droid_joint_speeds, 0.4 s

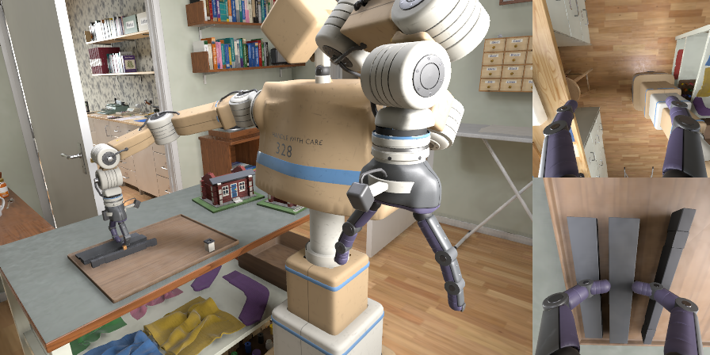R joints 72 62 -90 55 -71 2 -5, 364 -576 17, 0 0 -100, 1 100 0, 28, tips 0 -22 130, 0 22 130. L joints 129 -13 110 86 83 37 -68, 408 391 319, 0 0 -100, 0 -100 0, 126, tips 0 75 146, 0 -74 147. Torso joints 548. Base. Camera 789 569 575, -67 -68 -30, -70 71 -5

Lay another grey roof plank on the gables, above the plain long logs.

[0.06, 0.05, 0.02, 0.08, -0.08, -0.03, 0.02, 0.90, 0.000, 0.003, -0.001, 0.000, -0.005, -0.002, 0.00, 0.00, 0.00, 0.00, 0.00, 0.00, 0.00, 0.00, 0.000, 0.000, 0.000, 0.000, 0.000, 0.000, 0.000, 0.000, 0.000, 0.000]
